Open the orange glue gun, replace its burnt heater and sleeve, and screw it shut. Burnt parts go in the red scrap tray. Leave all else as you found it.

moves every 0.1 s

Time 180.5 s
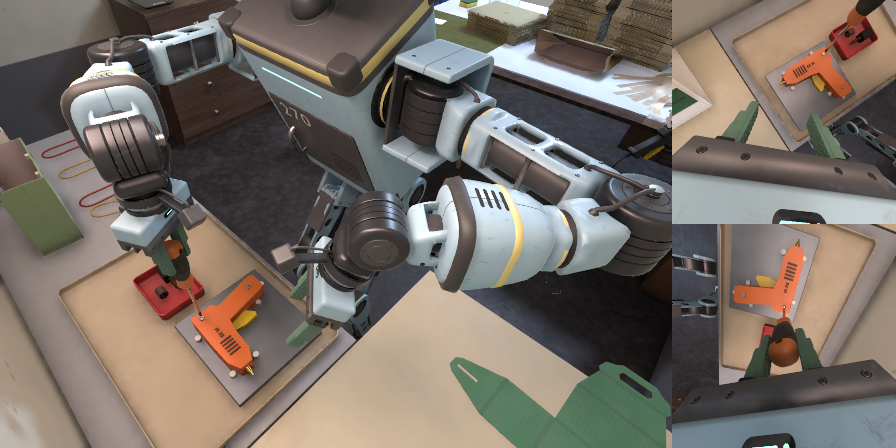C546 R438624350500600500483500402032e408577420 L485629327450586499499500600068e590584332

R500498500500443500500
R500498500499443500500
R500498500499444500500
R500499500500443501500
R500500500500443501500
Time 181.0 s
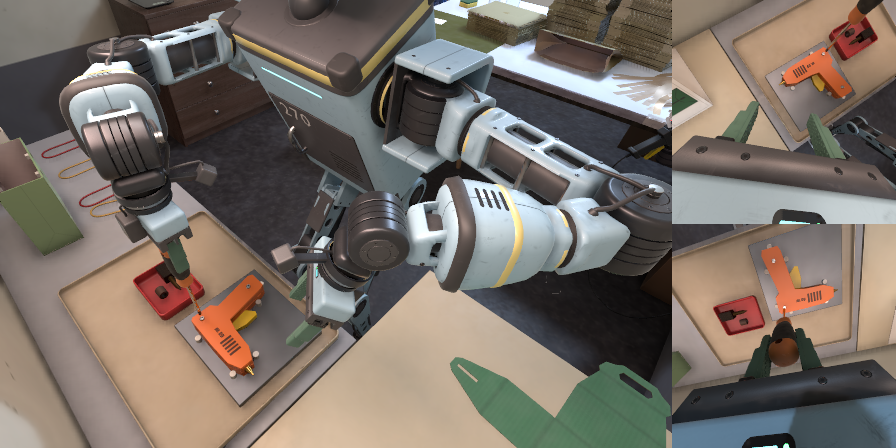C546 R438623350500600500577500437032e408577420 L485629327450586499499500600068e590584332

R500500500499443500500
R500500500499443500500
R500500500500443500500
R500500500500443501500
R500500499500443501500
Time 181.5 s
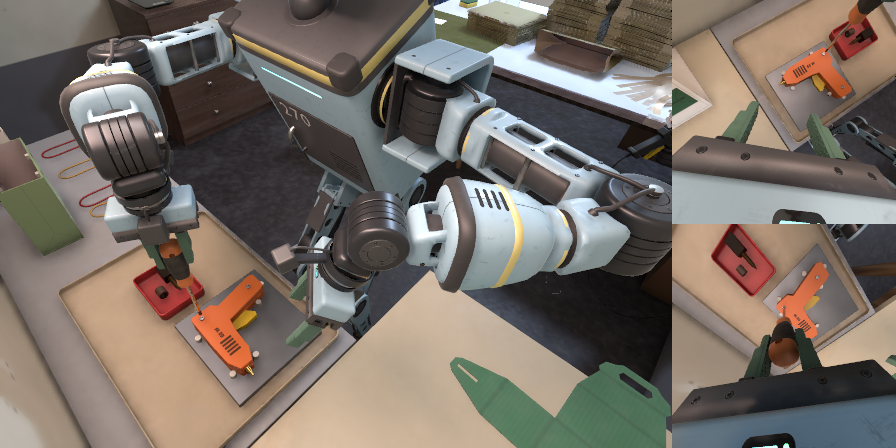C546 R438623350500600500593500537032e408578420 L485629327450586499499500600068e590584332

R500500500500443500500
R500500500500443500500
R499500500499443500500
R500500500500443500500
R500500500500443500500
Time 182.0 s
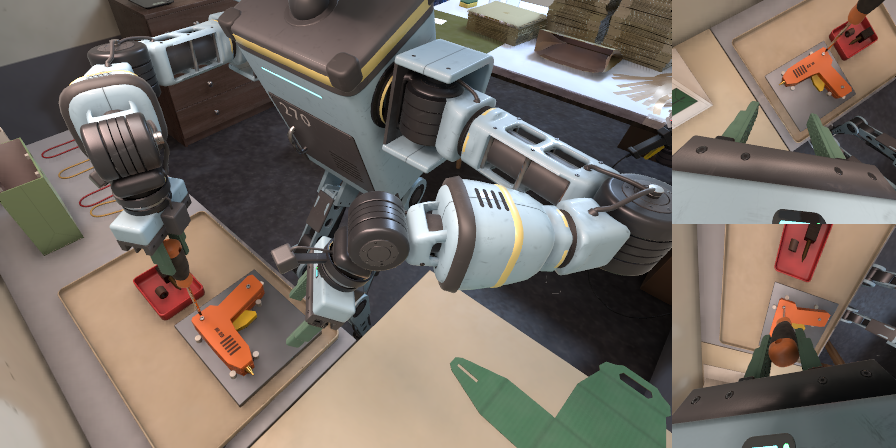C546 R438623350500600500512500599032e408578420 L485629327450586499499500600068e590584332

R500500500500443501500
R500499500499443501500
R501499500500443500500
R500500500500445500500
R500500500500463500500
